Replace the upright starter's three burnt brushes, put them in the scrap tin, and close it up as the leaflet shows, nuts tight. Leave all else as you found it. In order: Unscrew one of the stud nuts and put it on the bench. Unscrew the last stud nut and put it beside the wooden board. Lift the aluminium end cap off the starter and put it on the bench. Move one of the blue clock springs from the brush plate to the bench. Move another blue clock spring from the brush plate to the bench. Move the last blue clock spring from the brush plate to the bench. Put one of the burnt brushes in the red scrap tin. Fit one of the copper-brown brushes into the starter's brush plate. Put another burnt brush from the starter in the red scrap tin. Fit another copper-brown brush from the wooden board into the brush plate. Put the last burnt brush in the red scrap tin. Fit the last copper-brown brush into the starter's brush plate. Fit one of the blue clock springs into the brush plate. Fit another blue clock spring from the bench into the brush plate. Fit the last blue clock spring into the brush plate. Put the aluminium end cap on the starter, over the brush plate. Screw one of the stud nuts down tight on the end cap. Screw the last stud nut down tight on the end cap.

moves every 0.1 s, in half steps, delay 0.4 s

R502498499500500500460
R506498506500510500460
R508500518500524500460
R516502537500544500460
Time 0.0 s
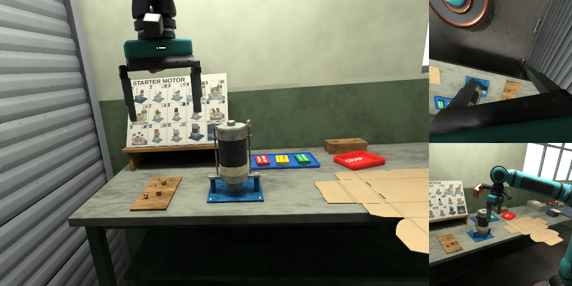C516 R477521365500600500407500462110

R520504553500562500461
R526506570500582500500
R530508582500596500500
R532510594500606500500
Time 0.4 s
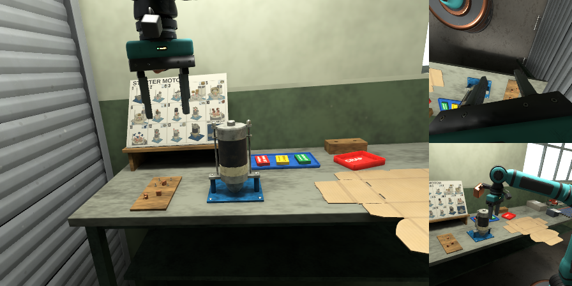C516 R478521367500600500404500470048

R536512601502614499500
R537512608502618499500
R539516611502622499500
R538514614500622500500
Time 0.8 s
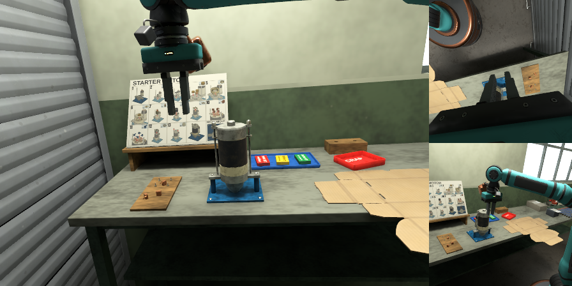C516 R482523380500600499402500521019

R539518611500622500500
R537516608499618498500
R535518600501614497500
R532518590501604497500
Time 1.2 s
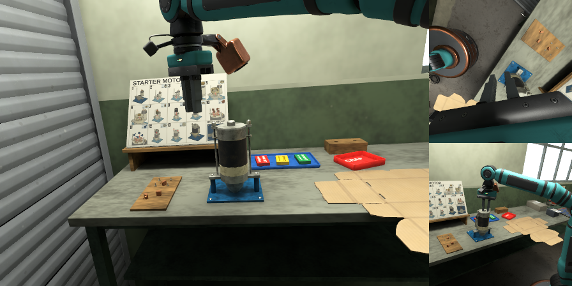C516 R488526402499600500449500586019

R529520580502594499500
R524520564500576500500
R518522549500560500500
R511520533500538500500
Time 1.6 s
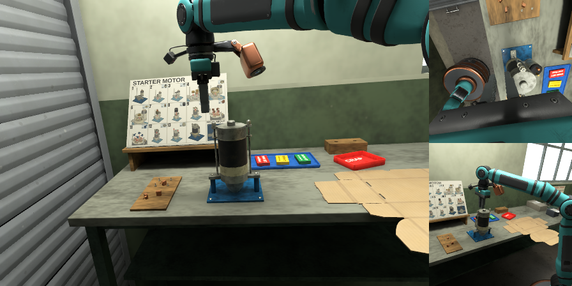C516 R494529419500600500510500599019

R506518515502520499500
R502514503
hold
hold
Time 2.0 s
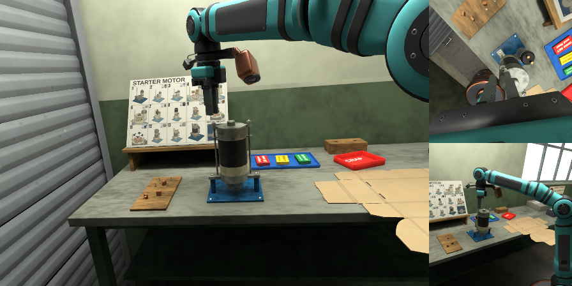C516 R497533430500600499553500585019

hold
hold
hold
R503496496
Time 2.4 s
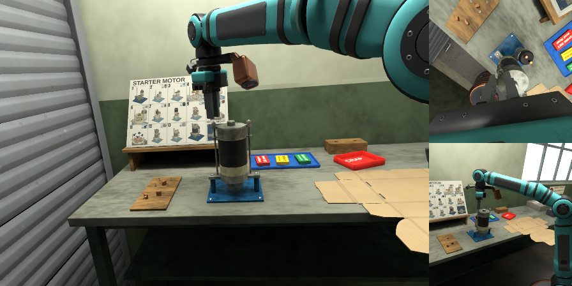C516 R498536431501600500558500582019

R503494496
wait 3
R499508498499500503500
R499518498
R499526498
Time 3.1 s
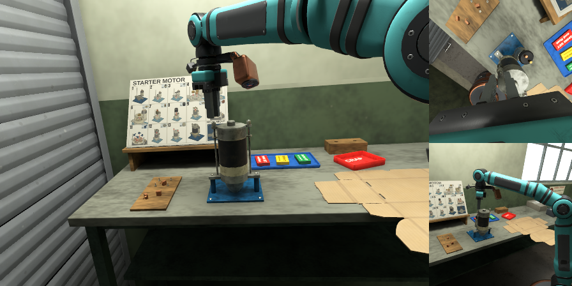C516 R498535431501600500558500582019

R499526498
R499518498
R502508499500500500481
R502502499
hold
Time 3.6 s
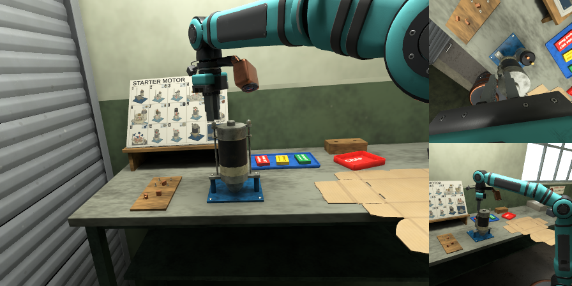C516 R497539431499600500558501582019

hold
R501498497500492500500
R501498497500456500500
R501498497500412500500
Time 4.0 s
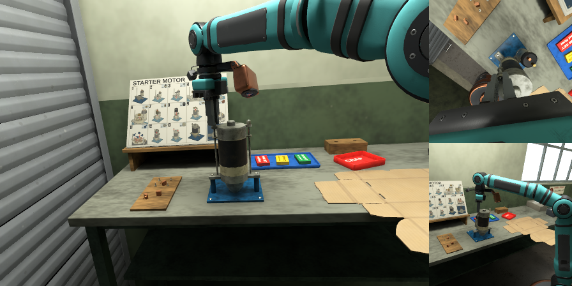C516 R497541431499600500558501582011

R501498497500380500500
R502498499500372500500
R502498499503370501500
R502498499501370502500
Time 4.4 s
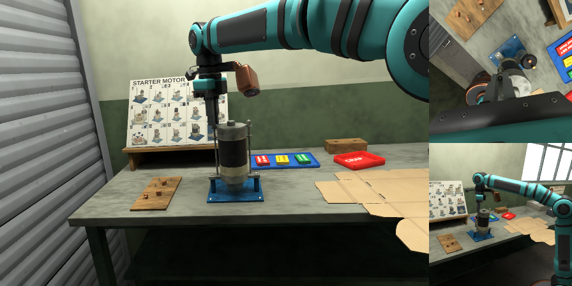C516 R497541431500600500538501593011

R502498499501370502500
R502498499503370501500
R502498499503370501500
R502498499503370501500
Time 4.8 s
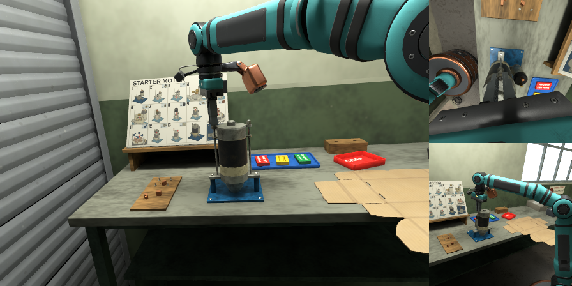C516 R497541431500600499460501591011

R500498500501370502500
R500498500501370502500
R500498500501370502500
R500498500501370502500
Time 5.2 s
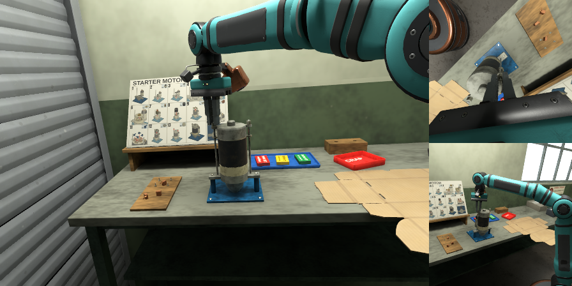C516 R497541431500600499410500544011

R500498500501372502500
R500498500499372503500
R500498500499370503500
R500498500499370503500
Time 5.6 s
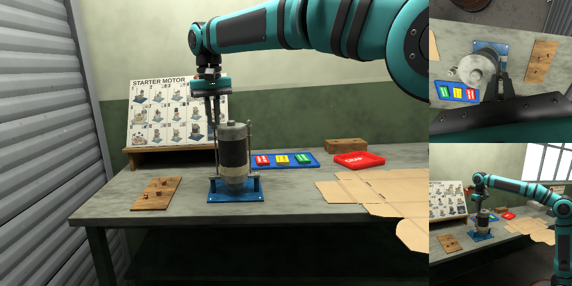C516 R498541431501600500406500465011

R500498500501370502500
R499498498499370503500
R499498498499370503500
R499498498499370503500
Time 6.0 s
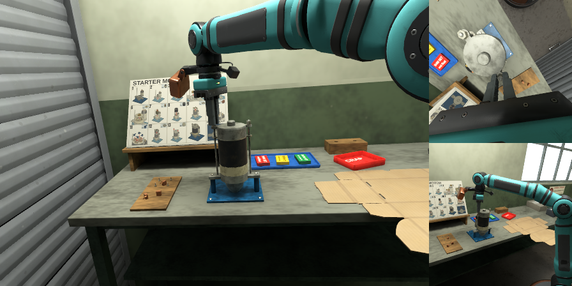C516 R498541431501600500469500405011

R499498498501370502500
R499498498500370500500
R499498498500370500500
R499498498500370500500
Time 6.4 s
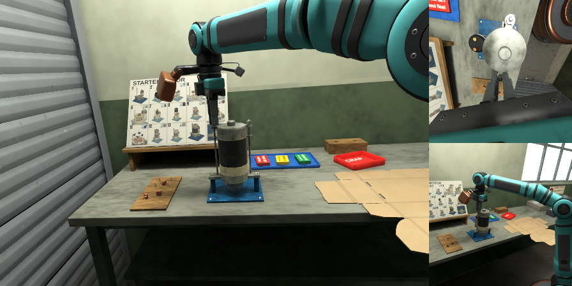C516 R498541431500600500538500407011

R499498498500372500500
R501498497500402500500
R501498497500446500500
hold
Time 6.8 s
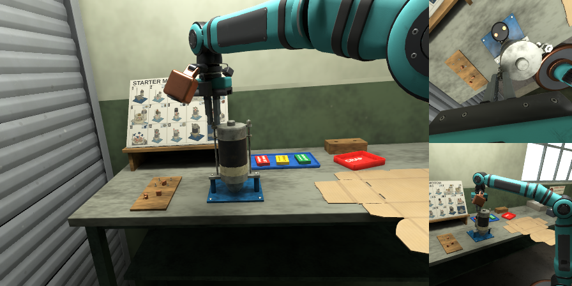C516 R498541431500600500596500473011

hold
hold
R501498497500546500513
R501498497500590500500
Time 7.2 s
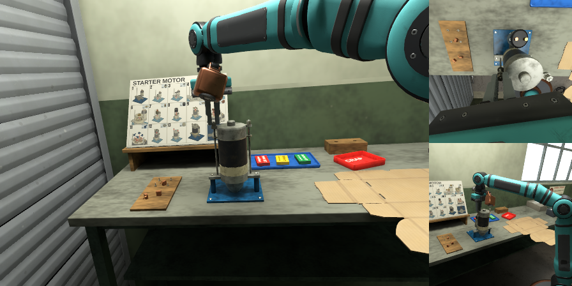C516 R497541431500600500599500516011

R501498497500624500500
R501498497500630500500
R502498499500632500500
R502498499500632500500
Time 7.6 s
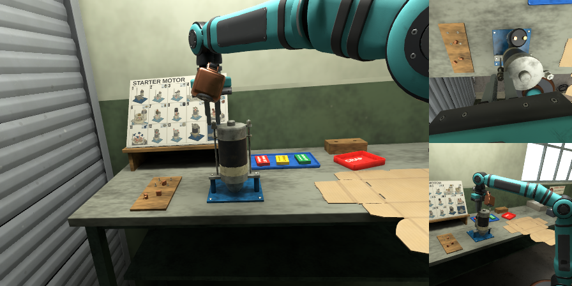C516 R497541431500600500600500502023

R502498499501632502500
R501498497501632502500
R501498497501632502500
R501496497500632500500
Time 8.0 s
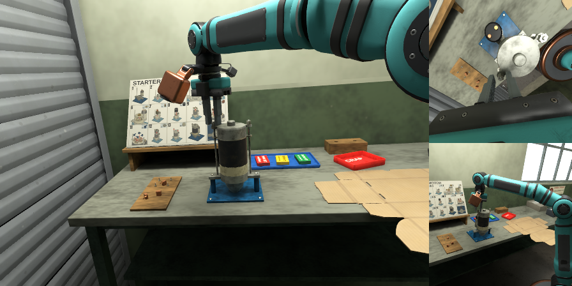C516 R497541431500600500571500430024

R502498499500632500500
R502498499500632500500
R502498499500632500500
R501496497500630500500
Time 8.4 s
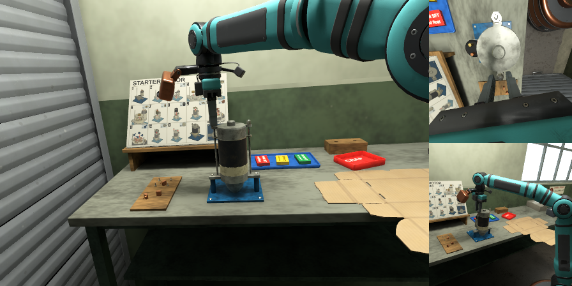C516 R497541431500600500487500401024

R501496497500630500500
R501498497502630499500
R502498499502632499500
R502498499499632498500
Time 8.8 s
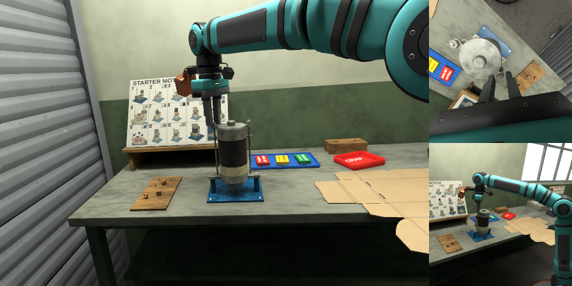C516 R497541431499600499419499441024

R502496499500632500500
R502498499499632498500
R501498497500632500500
R501498497500632500500
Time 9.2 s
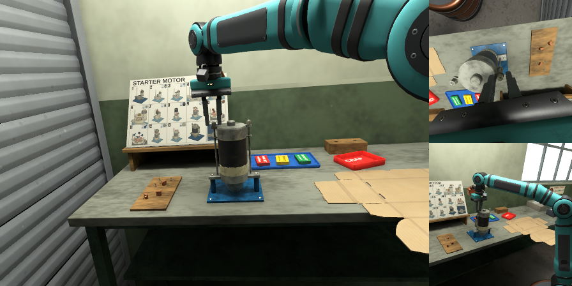C516 R497541431499600500402499518024

R501498497500630500500
R502496499499630498500
R502496499497630499500
R502496499498632501476
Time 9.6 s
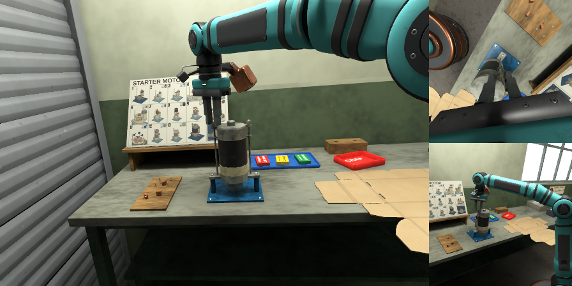C516 R497541431499600500438500578024

R501498497500576500500
R501498497500488500500
R501498497500410500500
R502498499500374500500
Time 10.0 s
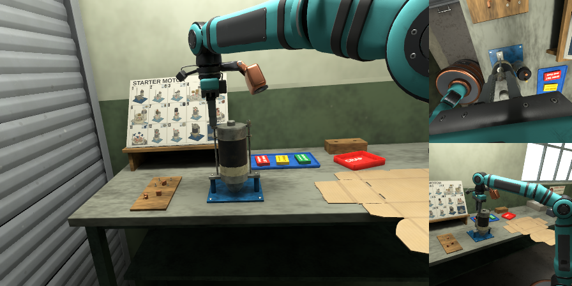C516 R497541431500600500514500599024

R502498499500368500500
R502498499500368500500
R502498499500368500500
R502498499501368502500
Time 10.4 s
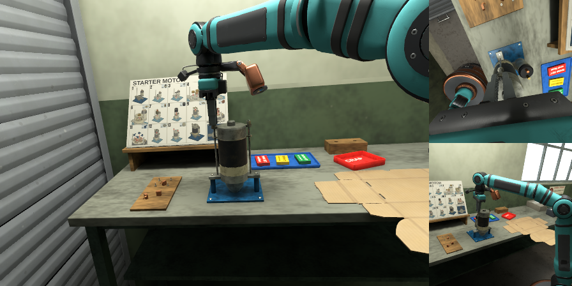C516 R497541431500600500496500600011

R502498499501368502500
R502498499501368502500
R500498500501368502500
R500498500501368502500
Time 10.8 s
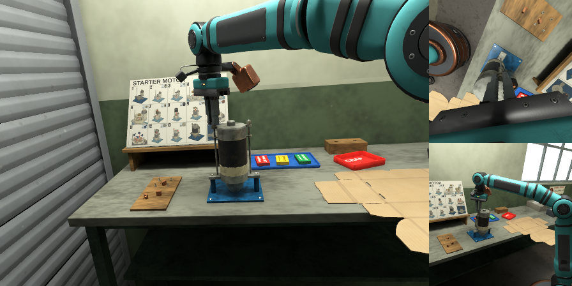C516 R497541431500600499424501565011

R500498500501368502500
R500498500501368502500
R500498500501370502500
R500498500501370502500
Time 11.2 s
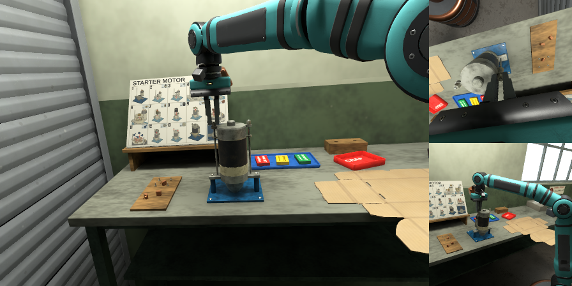C516 R498541431500600499400500499011

R500498500501368502500
R500498500499368503500
R499498498499368503500
R499498498499370503500
